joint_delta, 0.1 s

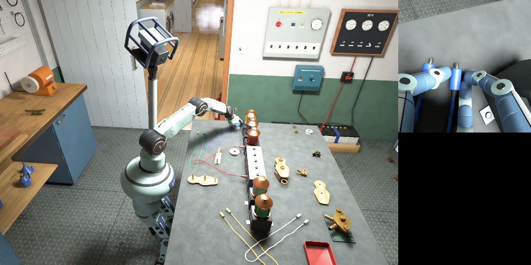R joints -52 67 53 149 -24 -55, 526 622 16, 48 36 -80, 64 -77 4, 13, tips 0 -29 147, 9 3 147, -5 4 146. Torso joints 309. Base. Camera 352 -1206 1196, -7 82 -57, 100 9 1

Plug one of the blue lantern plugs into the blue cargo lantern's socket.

R501508493500497499487t500505500i496499499m502498500 B500500500
